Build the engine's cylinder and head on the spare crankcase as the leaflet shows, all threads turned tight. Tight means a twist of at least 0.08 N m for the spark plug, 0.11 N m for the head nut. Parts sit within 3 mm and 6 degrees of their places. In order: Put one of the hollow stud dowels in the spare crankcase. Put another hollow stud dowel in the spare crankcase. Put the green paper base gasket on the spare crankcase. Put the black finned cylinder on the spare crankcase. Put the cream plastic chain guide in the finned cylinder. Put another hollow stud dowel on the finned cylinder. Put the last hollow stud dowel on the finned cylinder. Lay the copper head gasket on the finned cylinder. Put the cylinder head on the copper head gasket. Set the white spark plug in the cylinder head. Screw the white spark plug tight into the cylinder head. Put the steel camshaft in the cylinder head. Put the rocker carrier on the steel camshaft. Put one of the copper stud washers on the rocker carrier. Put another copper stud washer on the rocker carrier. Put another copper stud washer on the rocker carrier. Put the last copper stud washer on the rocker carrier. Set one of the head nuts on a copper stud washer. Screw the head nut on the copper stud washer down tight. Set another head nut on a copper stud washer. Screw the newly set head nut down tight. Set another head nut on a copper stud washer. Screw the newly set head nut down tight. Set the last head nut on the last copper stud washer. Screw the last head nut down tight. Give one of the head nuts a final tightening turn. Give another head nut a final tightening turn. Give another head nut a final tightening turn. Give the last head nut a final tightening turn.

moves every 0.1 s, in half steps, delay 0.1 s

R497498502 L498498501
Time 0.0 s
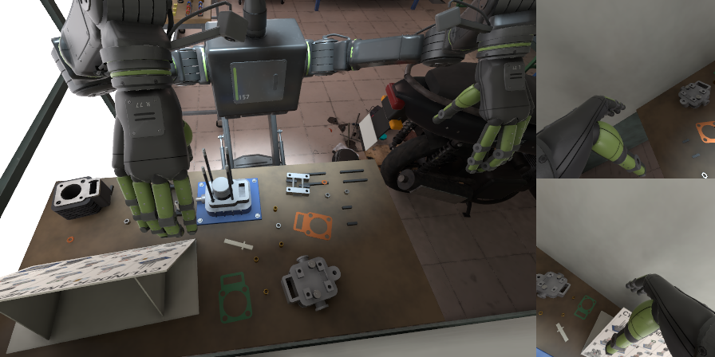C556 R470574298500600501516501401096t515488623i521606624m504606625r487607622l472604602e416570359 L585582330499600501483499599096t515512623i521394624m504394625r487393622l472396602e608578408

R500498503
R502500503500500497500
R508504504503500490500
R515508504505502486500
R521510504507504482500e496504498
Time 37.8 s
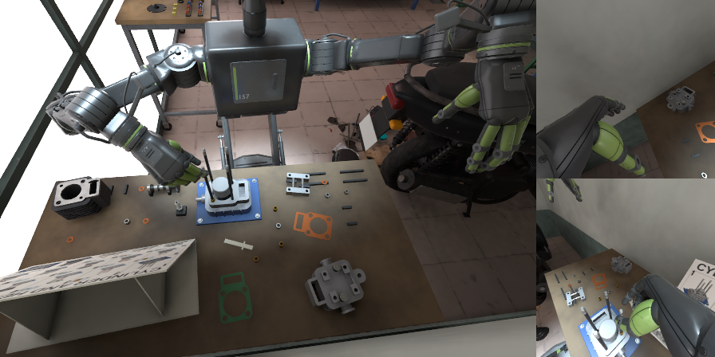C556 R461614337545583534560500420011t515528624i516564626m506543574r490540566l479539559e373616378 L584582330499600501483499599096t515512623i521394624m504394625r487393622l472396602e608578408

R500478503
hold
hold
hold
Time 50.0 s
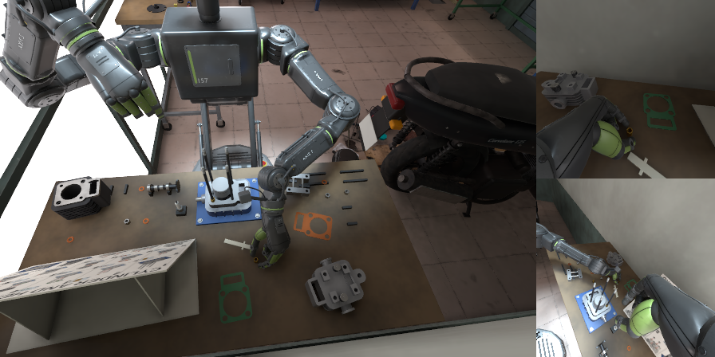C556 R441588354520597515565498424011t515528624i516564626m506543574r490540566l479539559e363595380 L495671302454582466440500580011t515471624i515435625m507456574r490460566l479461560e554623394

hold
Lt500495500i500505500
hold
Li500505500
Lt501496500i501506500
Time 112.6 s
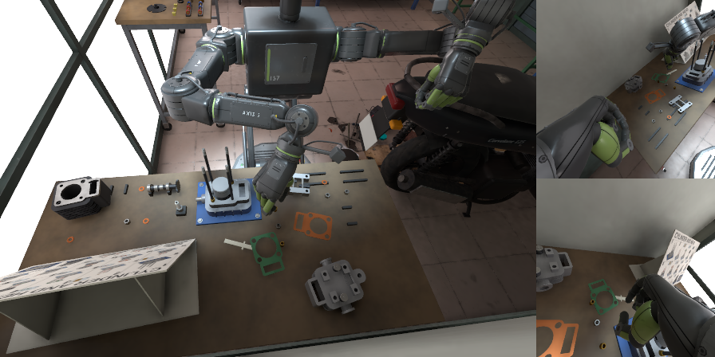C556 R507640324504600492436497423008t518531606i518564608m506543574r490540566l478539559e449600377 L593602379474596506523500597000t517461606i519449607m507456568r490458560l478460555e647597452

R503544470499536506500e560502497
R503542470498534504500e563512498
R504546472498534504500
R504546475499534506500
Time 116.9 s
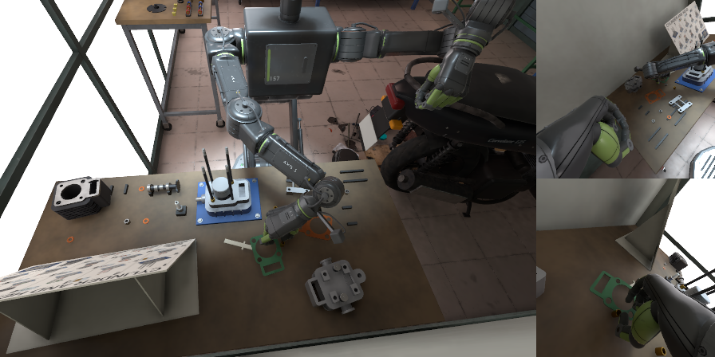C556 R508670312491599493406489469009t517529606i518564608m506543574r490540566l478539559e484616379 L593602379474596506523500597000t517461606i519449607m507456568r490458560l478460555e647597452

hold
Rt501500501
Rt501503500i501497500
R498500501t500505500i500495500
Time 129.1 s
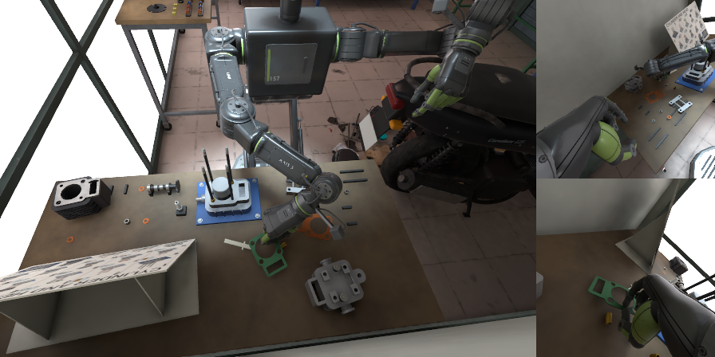C556 R507667312490599492407488465000t517536605i519555610m507545562r490543556l478542551e480615378 L593602379474596506523500597033t516484624i514417627m507457571r490458562l479460555e647597452

Lt500518498i502485496r500500502l500500502
Lt499509498i501494498r500500502
Lr500500502l500500502
hold
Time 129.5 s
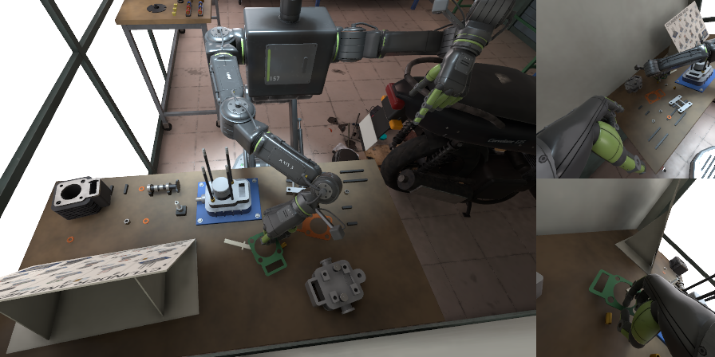C556 R507667312490599492407488465000t517535606i520554609m507545562r490543556l478542551e480615378 L593602379474596506523500597069t515511623i515398625m506456575r490458564l478460558e647597452

Lr500501501l500501501
Lr500501501
R498496504500498500500 Lt501495502i500506501l501501501
R498482507500494500500 Lt501488502i500512501
R496464511499490498500 L494498499t500489501i500510500
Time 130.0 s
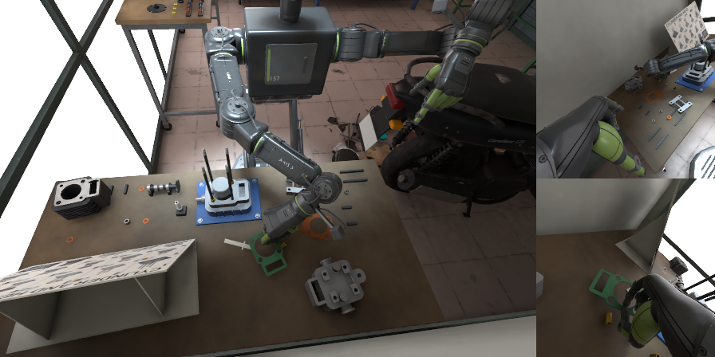C556 R507667312490599492407488465000t517535606i520554609m507545562r490543556l478542551e479615378 L593602379474596506523500597069t515512623i515400625m506456575r490459566l478461559e647597452

R494452519500482497500 L480496490500498500500t500488500
R494446525500472497500 L462496476500494503500i500506499
R492442526500466497500e435462493 L442494459500492503500t500494499i500510500
R492438529502464499500e434458499 L425494446501490504500t500490500i500511500
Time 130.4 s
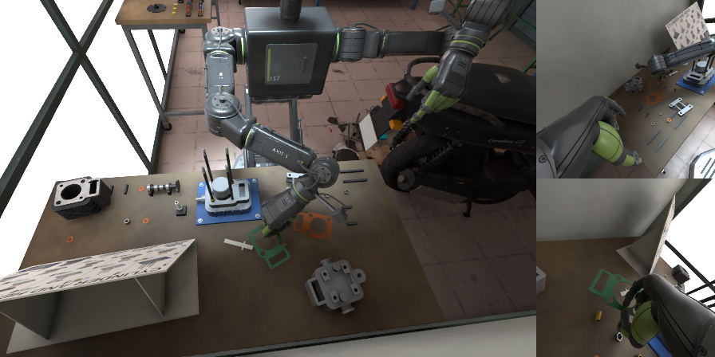C556 R507658316492599490413489452000t517535606i520554609m507545562r490543556l478542551e469610376 L590602376473596506521500598048t515497625i515411626m506456575r490460566l479461560e646596448

R493436530502462499500e440454503 L415492439499488506500t500488500i500511500
R494438529502462496500e443444507 L411492437499486506500t500490500i500512500
R493438530502462496500e446448511 L411492437499486506500t500491500i500512500
R493438530502462499500e445460514 L411492437499486506500t500491500i500506500
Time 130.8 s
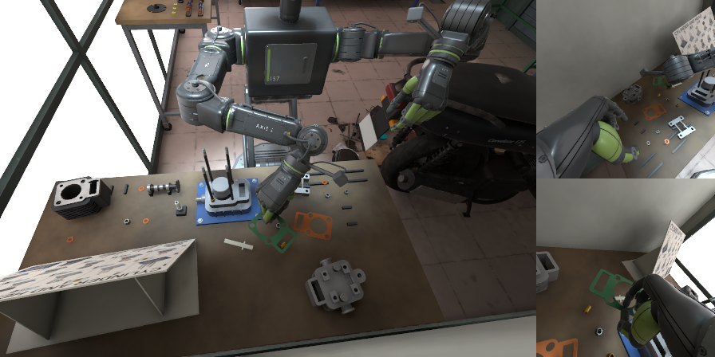C556 R506645322497599489430490430000t517535606i520554609m507545562r490543556l478542551e455600376 L572601363469595504513500599030t515485625i515425626m506456575r490460566l479461560e639590433

R493438530502464499500e452470513 L409492435499486506500t500490500i500506500
R493438530502464496500e454472515 L409492435499486506500i500502500
R493440530502462496500 L411494437499486506500t500497499i500508498m500500499l500500499
R493438530500462497500 L411492437498486507500t500496500i500502500m501500500l501500500
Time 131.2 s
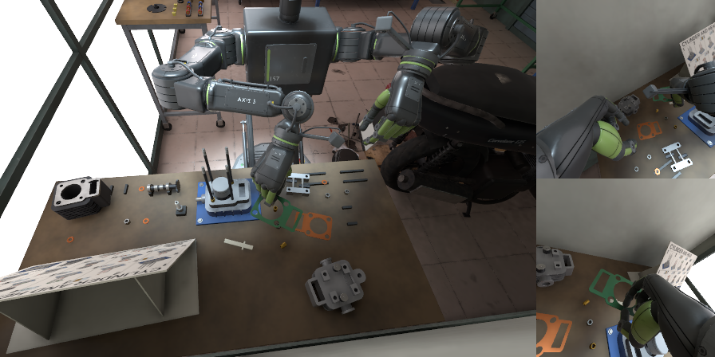C556 R505632328501599490452491413000t517535606i520554609m507545562r490543556l478542551e444592380 L552600349465594502503499600015t515475625i516434626m506456575r490460566l479461560e626583417

R493438530502464499500t501504498 L414492442498488507500t500496499i500505499m500500499l500500499e425480446
R494438529502464499500 L422494446499488506500t501490498i501509498m500500497r500500497l500500498e425480453
R496440528500464497500 L435494453499490506500t500499500i500499500m500500501r500500501l500500501e432486463
R495446526502466496500 L447494462498492504500i499496501m500500501r500500501l500500501
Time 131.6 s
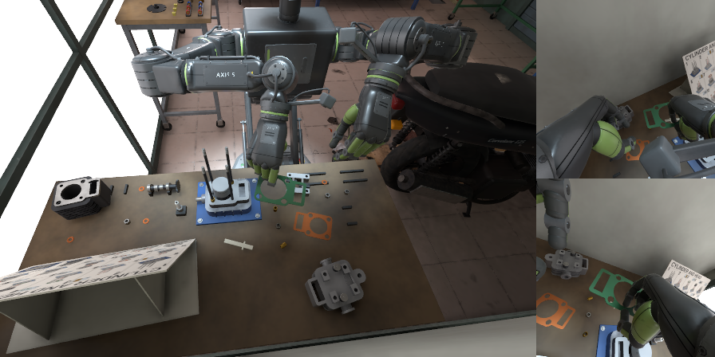C556 R504619335505599491478492403000t518535606i520554608m507545562r490543556l478542551e434587384 L534599336461592498494499600007t516470624i516440625m506456573r490460565l479461559e609578406

R497454522503472498500 L465496476500494503500
R499462518502478499500 L478496487
R500474513500486500500 L492498493498498501500
R500482510500490500500 Li500499500
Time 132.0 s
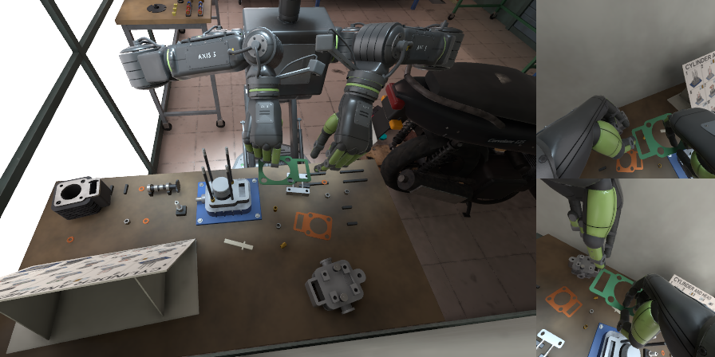C556 R503609339508599493499493400000t518535606i520554608m507545562r490543556l478542551e429586387 L524599330459591497489499599009t515471624i515437625m506456574r490460566l479461560e600577401

R500490507
hold
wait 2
R501498502
hold
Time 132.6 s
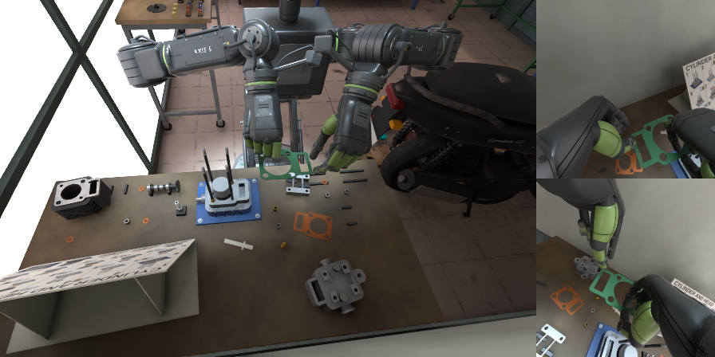C556 R503607341509599494504494400000t518535606i520554608m507545562r490543556l478542551e428585388 L524599329459591496489499599010t515471624i515436625m506456574r490460566l479461560e600577401

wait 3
R504498502 L502496503
hold
L502498503
hold
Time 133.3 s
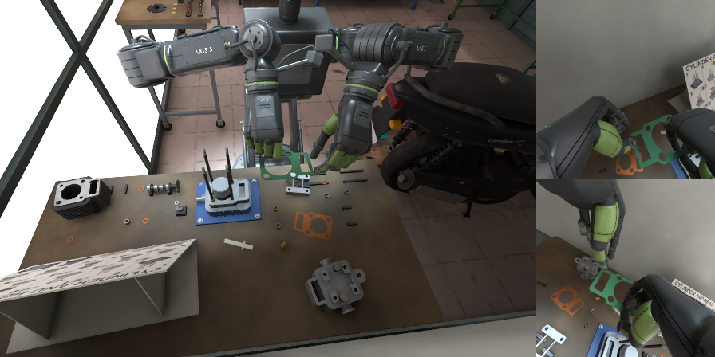C556 R503607340509599494504494400000t518535606i520554608m507545562r490543556l478542551e428585388 L525598329459591496489499599010t515471624i515436625m506456574r490460566l479461560e600577401

hold
L498504501498500501500
L496512501496502501500
L494520499494502502500
L493526500492500503500
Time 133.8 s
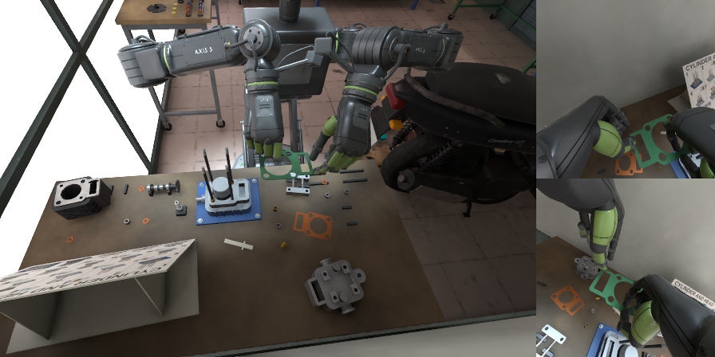C556 R503607341509599494504494400000t518535606i520554608m507545562r490543556l478542551e428585388 L524600329459591495489501599010t515471624i515436625m506456574r490460566l479461560e600578401

L490524500
L492520499t500495500i501505500
L493514500
L496510501i500505500
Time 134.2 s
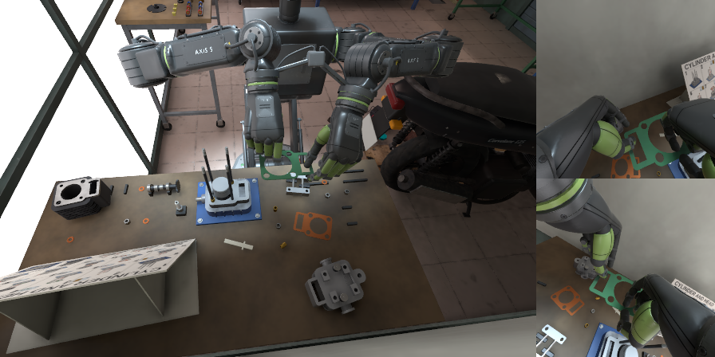C556 R504607340509599494504494400000t518535606i520554608m507545562r490543556l478542551e428585388 L522605328457590492489504599009t515470624i516437626m506456574r490460566l479461560e601581400

Lt500496500i500505500
L500500503t499496500i500505500
Lt500496500i501505500
Lt500496500i501506500
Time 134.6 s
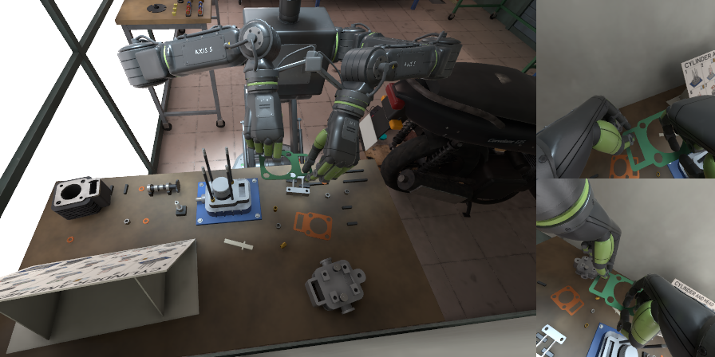C556 R503607340509599494504494400000t518535606i520554608m507545562r490543556l478542551e428585388 L521607328457590492489504599000t515464624i516444626m506456574r490460566l479461560e601582400

Lt500497499i500504499
Lt501494498i501508497m500500498r500500498l500500498
Lt500491497i501509497m500500497r500500497l501500497
Lt501491497m500500497
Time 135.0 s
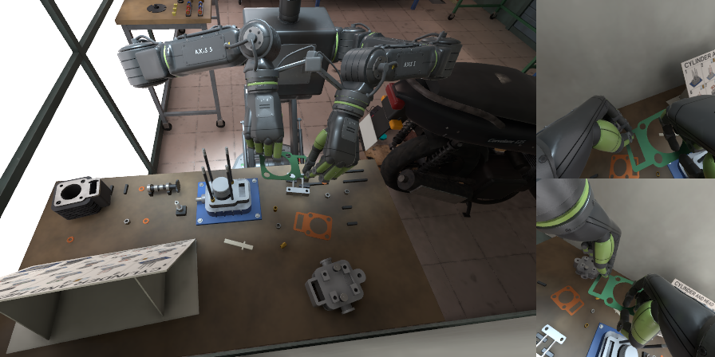C556 R503607340509599494504494400000t518535606i520554608m507545562r490543556l478542551e428585388 L521607328457590492489504599000t515461624i517449625m506456574r490460566l479461559e601582400

Rt502504498 Lm500500497r500500497l501499497
Li502508497m500500497r500500497
Ll500500498
Lt501497499i501503498m500501500r499500500l501500500
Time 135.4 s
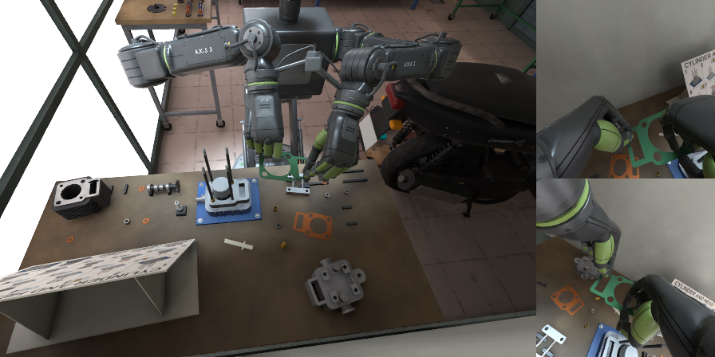C556 R503607340509599494504494400000t519535606i520554608m507545562r490543556l478542551e428585388 L521607328457590492489504599000t515460624i517449625m506456570r490460562l479460555e601582400

Lt500505500i499493500m500500503r500500502l500500502
Lt500510501i498487501m500500505r500500504l500500503
Lt500510501i498488501r500499503l500500503
Li498492500r500500502
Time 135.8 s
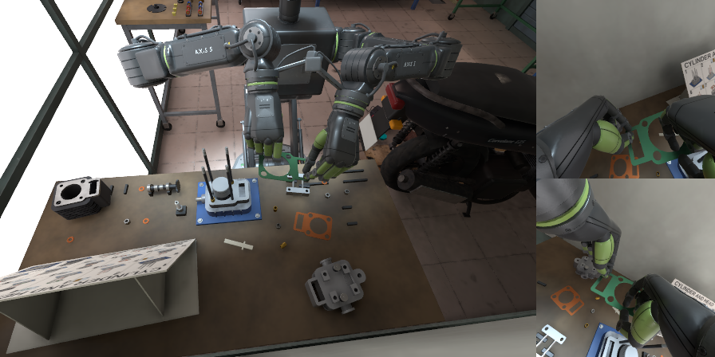C556 R503607340509599494504494400000t519535606i520554608m507545562r490543556l478542551e428585388 L521607328457590492489504599000t515464624i517444625m506457572r490460563l479460557e601582400

Lm500500501r500500502l500500502
hold
hold
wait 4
L502492503
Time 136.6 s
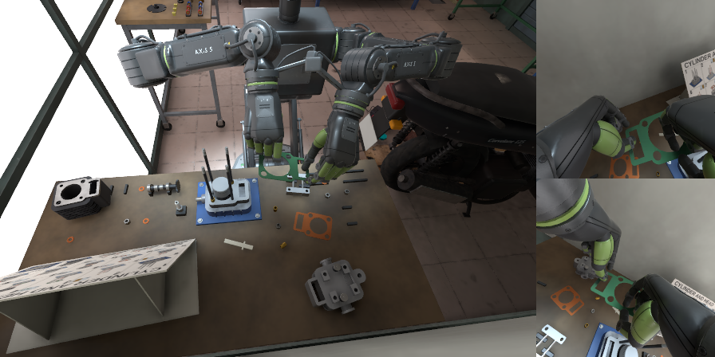C556 R503607340509599494504494400000t519535606i520554608m507545562r490543556l478542551e428585388 L521607328457590492489504599009t515471625i515436625m506456574r490460566l479460559e601582400

L506484505
L512476506498500501500
L514472505
L514472505
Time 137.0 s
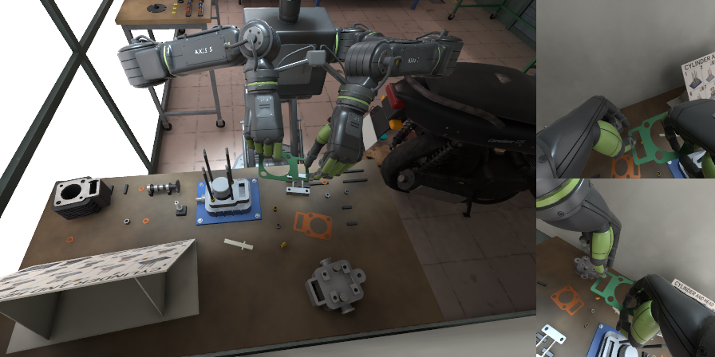C556 R503607340509599494504494400000t519535606i520554608m507545562r490543556l478542551e428585388 L523604329457590492489504599009t515471625i515436625m506456574r490460566l479460559e602581400

L511476504
L508482504e502488506
L505488504
L502492503
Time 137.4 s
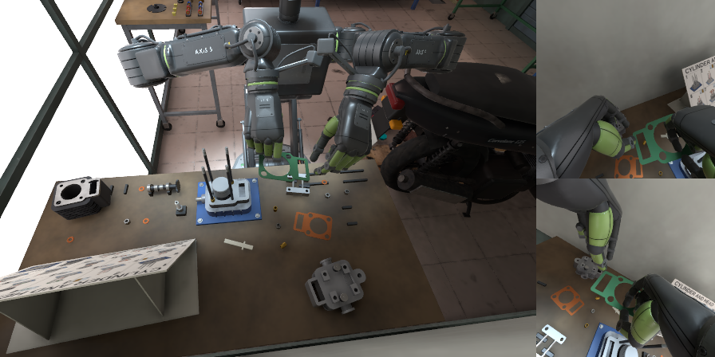C556 R503606340509599494504494400000t519535606i520554608m507545562r490543556l478542551e428585388 L525599329457590492489504599009t515471625i515436625m506456574r490460566l479460559e603579402

hold
hold
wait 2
L499506498499504506500
L496518495498508514500
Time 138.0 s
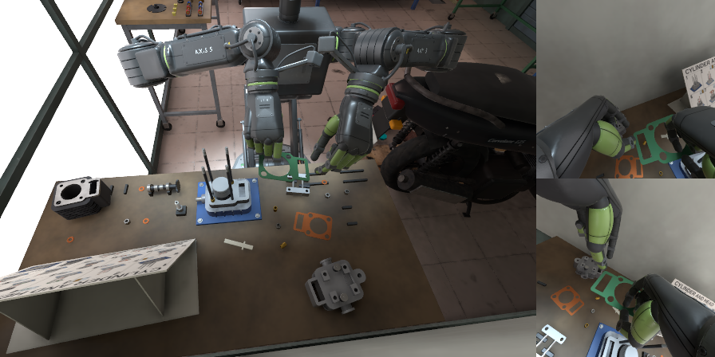C556 R503607341509599494504494400000t519535606i520554608m507545562r490543556l478542551e428585387 L525599329456590492490504599009t515471625i515436625m506456574r490460566l479460559e603578402

L494530492496512521500
L492536489495514524500
L487534492498512517500
L486526498499506508500t499494500i500504501
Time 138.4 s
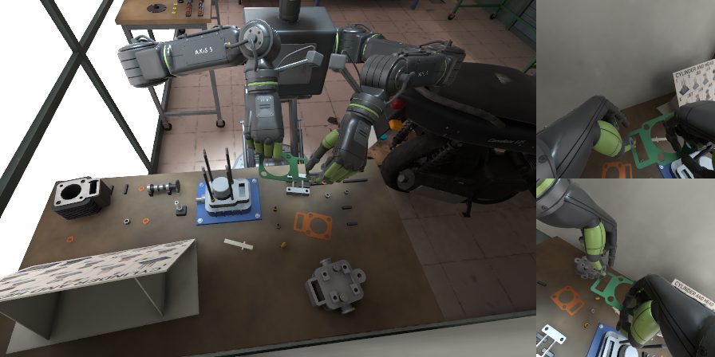C556 R504607340509599494504494400000t519535606i520554608m507545562r490543556l478542551e428585388 L523606327443582494498505600009t515471625i515436625m506456574r490460566l479460559e607587401

L486516501
L488512501t500494500i501505500
Rt499504498i500494496 L494506502t500494500i501508500
Lt500495500
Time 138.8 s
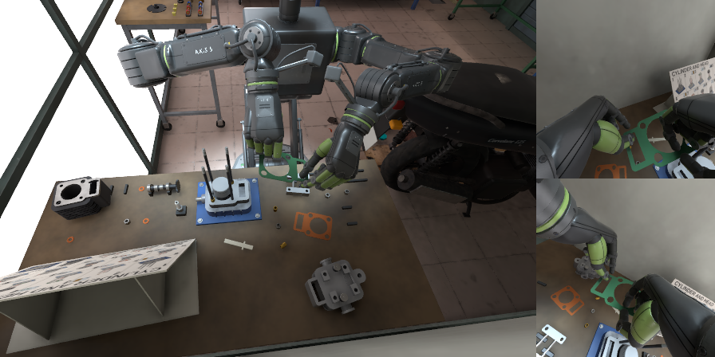C556 R503607341509599494504494400000t519535606i520554608m507545562r490543556l478542551e428585388 L520610326442581495499506600001t515465625i516441626m506457574r490460566l479460560e607591399

Lt500495500i501508499
Lt500497499
Lt501492498i502510497m500500498r500500498l500500499
Lt501490496i502511496m500500497r500500497l500500497
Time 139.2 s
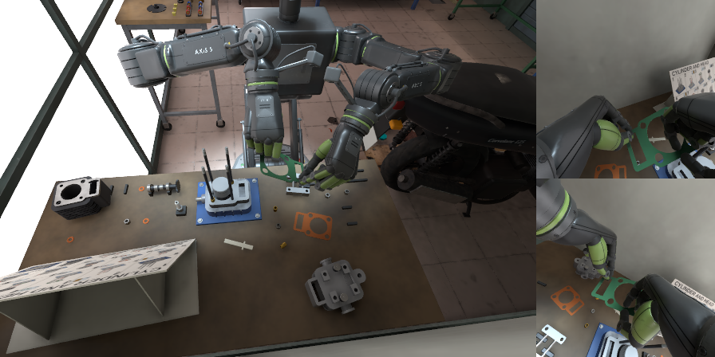C556 R503607340509599494504494400000t518534607i519554608m507545562r490543556l478542551e428585388 L520610326442581495499506600000t515460625i517448626m506457574r490460566l479460559e607591399

Li502511496m500500497l501500497
Lm500500497r500500497
Lt501490497m500500497r500500497l501499498
Lm500500497l500500498
Lt501491497r500500498l500500498
Lt501495498i500504498m500501500r499500500l501500500
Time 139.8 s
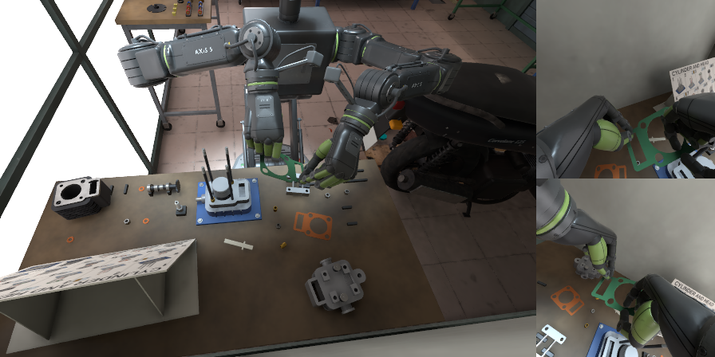C556 R503607340509599494504494400000t518534607i519554608m507545562r490543556l478542551e428585388 L520610326442581495499506600000t515459624i518449625m506456568r490460561l479460555e607591399

Lt500505499i499493500m500500504r500500502l500500502
Lt500511500i498486500m500500506r500500504l500500503
Lt500511500l500500503
Ll500500502
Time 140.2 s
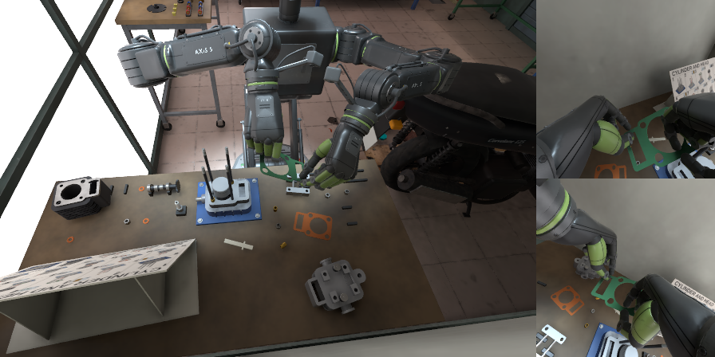C556 R503607340509599494504494400000t518534607i519554608m507545562r490543556l478542551e428585388 L520610326442581495499506600002t515466624i516441625m506457573r490460563l479460557e607591399

Lr500500502l500500502
hold
Ll500501501
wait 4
L505492504
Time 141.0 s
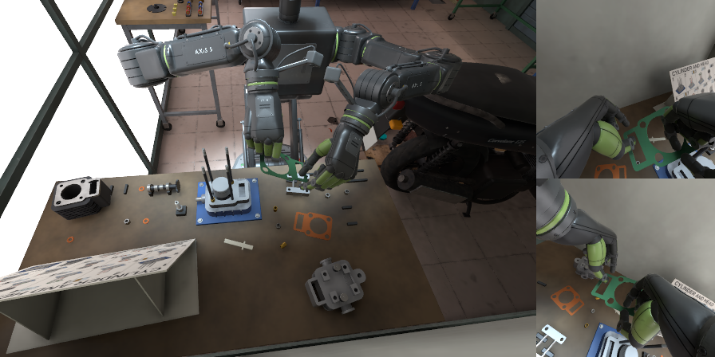C556 R503607340509599494504494400000t518534607i519554608m507545562r490543556l478542551e428585388 L520610326442581495499506600010t515471624i516436625m506457574r490460566l478461559e607591399

Rt500505498i501495498 L508486504
L512478503
L515474504
L518476504
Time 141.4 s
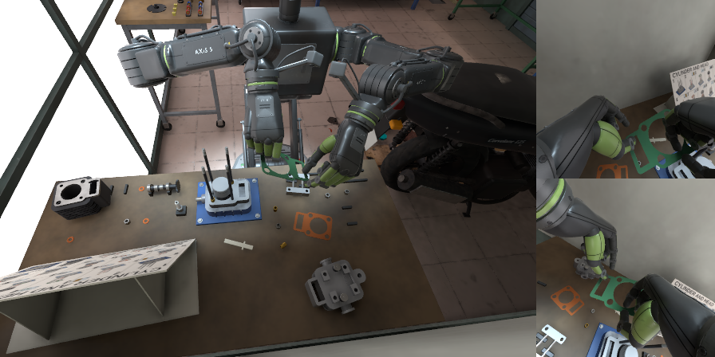C556 R503607340509599494504494400000t517534607i519553608m507545562r490543556l478542551e428585388 L522607327441581495499506600010t515471624i516436625m506457574r490460566l478461559e608590400

L515480504
L511484504500500503500
L507488502
Rt501506497 L504492502
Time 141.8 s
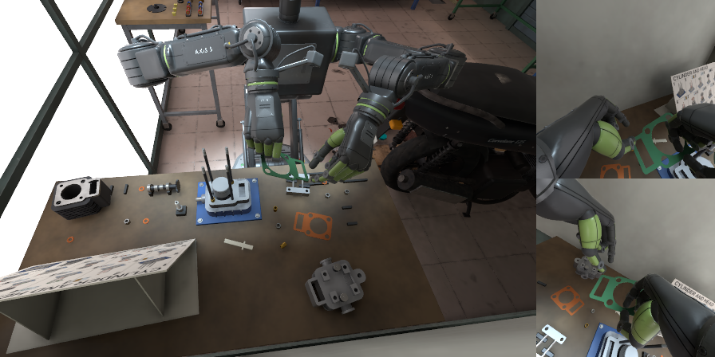C556 R504607341509599494504494400000t517534607i519553608m507545562r490543556l478542551e428585388 L524603327441580495499506600010t515471624i516436625m506457574r490460566l478461559e609589401

hold
L500498503
hold
hold
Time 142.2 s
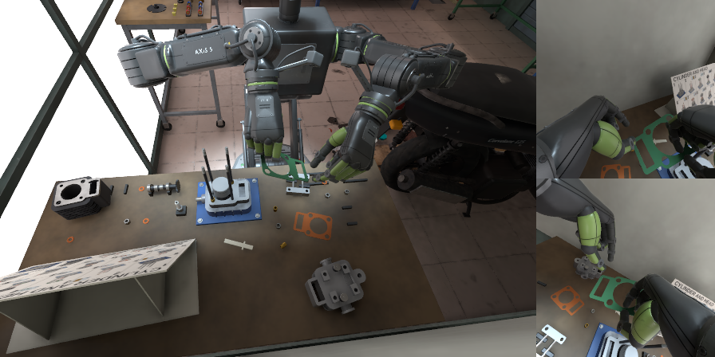C556 R503607340509599494504494400000t517534607i519553608m507545562r490543556l478542551e428585388 L525602327441580495499506600010t515471624i516436625m506457574r490460566l478461559e609589401

hold
L499506506498498507500
L499516508495494514500e522514509
L500528510492490523500e532528513
L497532510492490529500e535542514
